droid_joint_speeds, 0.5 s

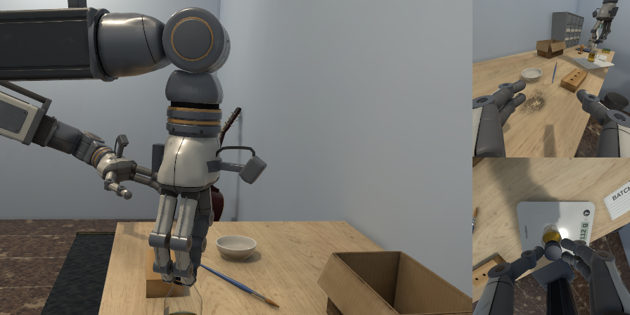R joints 17 95 169 -1 -95 101, 611 -346 146, -1 -2 -100, -46 -89 3, 26, tips 0 -20 145, 12 23 147, -12 23 147. L joints 22 67 15 82 -71 -20, 563 134 108, 58 -77 -26, -79 -61 1, 80, tips 0 49 145, 12 -47 146, -12 -48 147. Torso joints 615. Camera 562 -820 350, 20 97 -17, 98 -19 6

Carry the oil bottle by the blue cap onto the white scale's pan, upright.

[0.00, 0.07, 0.003, 0.00, -0.07, 0.00, 0.57, 0.000, -0.032, 0.002, 0.000, 0.023, 0.000, 0.000, 0.020, 0.000, 0.00, 0.00, 0.000, 0.00, 0.00, 0.00, 0.37, 0.000, 0.000, 0.000, 0.000, 0.000, 0.000, 0.000, 0.000, 0.000, 0.000]
